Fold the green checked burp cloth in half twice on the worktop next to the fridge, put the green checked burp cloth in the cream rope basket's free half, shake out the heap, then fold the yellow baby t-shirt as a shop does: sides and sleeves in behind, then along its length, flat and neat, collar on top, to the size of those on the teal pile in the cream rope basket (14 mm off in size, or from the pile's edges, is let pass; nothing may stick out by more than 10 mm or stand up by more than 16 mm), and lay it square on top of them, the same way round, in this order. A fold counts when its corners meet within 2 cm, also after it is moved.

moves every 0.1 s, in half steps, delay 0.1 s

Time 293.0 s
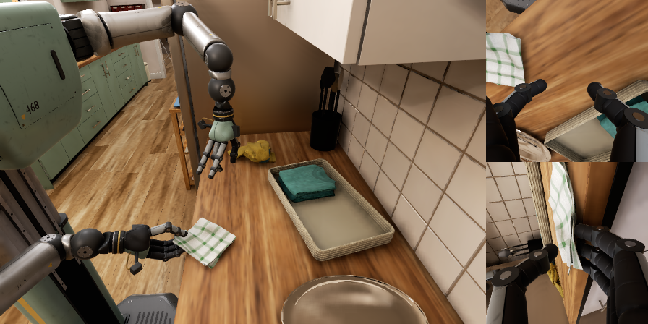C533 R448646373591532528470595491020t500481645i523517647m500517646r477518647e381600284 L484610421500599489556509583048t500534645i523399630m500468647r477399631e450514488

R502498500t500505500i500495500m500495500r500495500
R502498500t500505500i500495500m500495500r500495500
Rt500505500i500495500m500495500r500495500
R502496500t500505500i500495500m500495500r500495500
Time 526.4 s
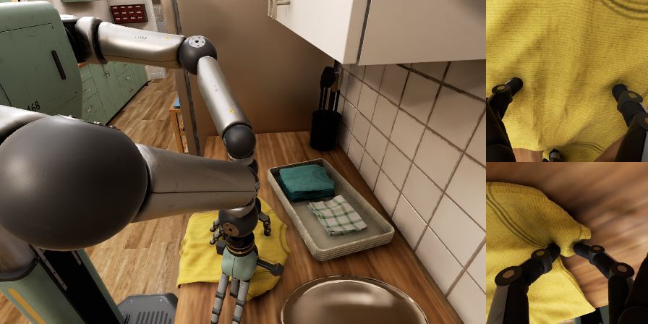C533 R495647337500600501462500407017t500482645i523600631m500516646r477602629e467526287 L498645379500600501600500510108t500565645i523404634m500439647r477404634e468532432

R496498496t500494500m500506500 Li500497498r500497498
hold
hold
Lt500498501
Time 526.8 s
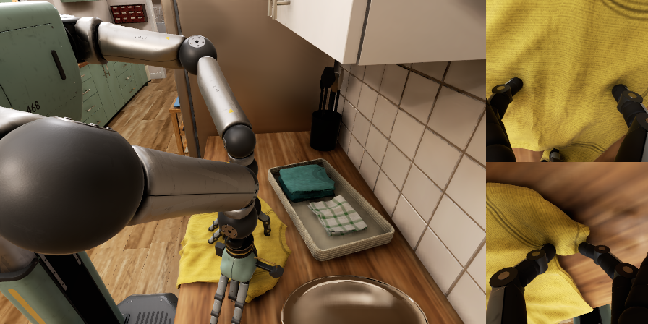C533 R494647336500600501462501407028t500477645i523600631m500522646r477603629e467525286 L498645379500600501600500510107t500564644i523401632m500439647r477401632e468532432

Li500499499r500499499
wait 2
L498502502t500499500m500500501
L500500502t500502500i500499499m500496500r500499499
L500500502t500506500i500498498m500492500r500498498
L500500502t500507500m500492500
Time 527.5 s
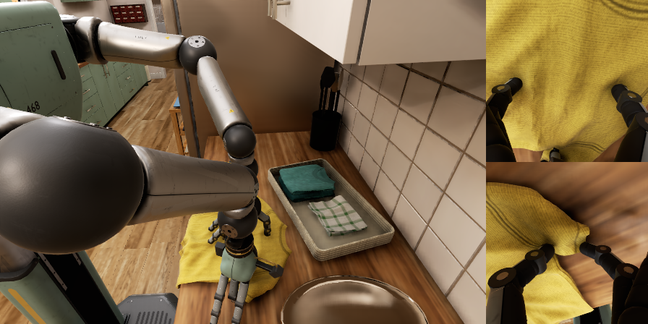C533 R494646337500600501462500407030t500476645i523600631m500523646r477603629e467525286 L498645379500600501600500510108t500564645i523400631m500438647r477400631e468532432

L500500502t500507500m500493500
L500500502t500505500i500499499m500496500r500499499
L500500502
L500500502
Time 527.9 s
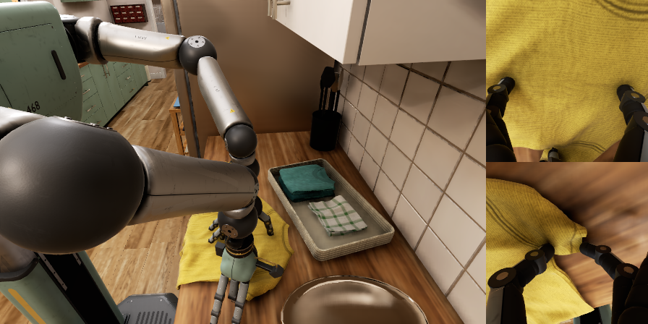C533 R494647337500600501462500407030t500476645i523600631m500523646r477603629e467525286 L498645379500600501600500510124t500571645i523398629m500429647r477398629e468532432

L500498502
R498496502 L498494502m500500499
R498494502 L498488502t500497501i500500501m500504501r500500501
R498490500 L498484500t500492502i500503503m500510503r500503503
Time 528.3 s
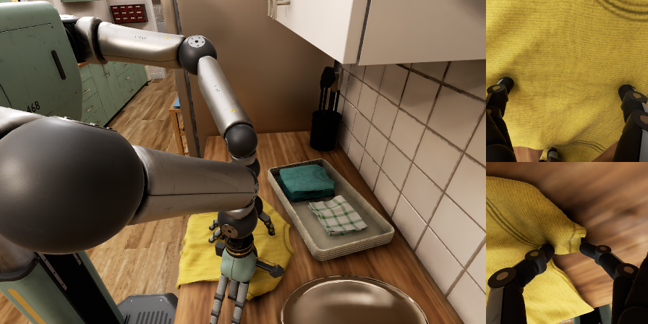C533 R494646337500600501462500407030t500476645i523600631m500523646r477603629e467525286 L499645379500600501600500510126t500573645i523398629m500429647r477398629e468532432

R498488500 L498480500t500499500i500499500m500501500r500499500
R498486502 L496478502t500500499m500500499
R498486502 L496478502t500498499i500499499m500500498r500499499
R498486502 L498478502t500494499m500506499
